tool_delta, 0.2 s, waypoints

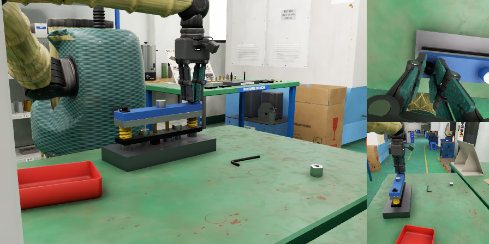R 23 122 1005, 0 100 -1, -87 0 -49, 17. Base. Camera 1125, 0 19 98, 100 0 0

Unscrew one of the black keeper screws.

R501499500500500555499 B500500500
